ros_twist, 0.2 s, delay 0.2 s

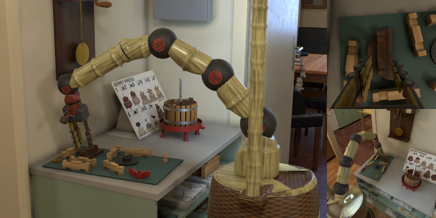R 751 98 82, 5 -35 -93, -99 -13 0, 40. Base. Camera -570 1663 715, 50 -83 -24, -86 -52 0

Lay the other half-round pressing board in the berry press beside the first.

twist: {linear: {x: -0.003, y: -0.026, z: -0.071}, angular: {x: 0.00, y: 0.00, z: -0.02}}
gripper: {position: 0.040}
cmd_vel: {linear: {x: 0.000, y: 0.000}, angular: {z: 0.00}}
